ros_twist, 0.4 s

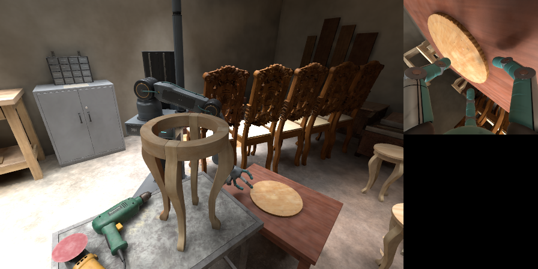R 87 621 493, 3 74 -67, -88 -29 -37, 87, tips 0 -50 147, 46 27 147, -43 25 147. Camera 1086 510 1279, -89 -17 -41, -18 98 0

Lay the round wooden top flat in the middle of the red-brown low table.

twist: {linear: {x: 0.001, y: -0.015, z: 0.156}, angular: {x: 0.00, y: 0.00, z: 0.00}}
gripper: {position: 0.085}
thumb: {thumb_x: 0.000, thumb_y: 0.000, thumb_z: 0.000}
index: {index_x: 0.000, index_y: 0.000, index_z: 0.000}
middle: {middle_x: 0.000, middle_y: 0.000, middle_z: 0.000}
